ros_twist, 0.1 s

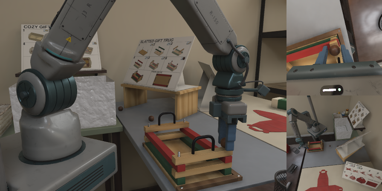R 295 -399 100, 0 0 -100, -85 -53 0, 36. Base. Camera -311 -479 350, 86 47 -20, 48 -88 -2

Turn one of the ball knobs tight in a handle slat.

twist: {linear: {x: 0.000, y: 0.000, z: 0.000}, angular: {x: 0.00, y: 0.00, z: 0.03}}
gripper: {position: 0.000}
cmd_vel: {linear: {x: 0.000, y: 0.000}, angular: {z: 0.00}}
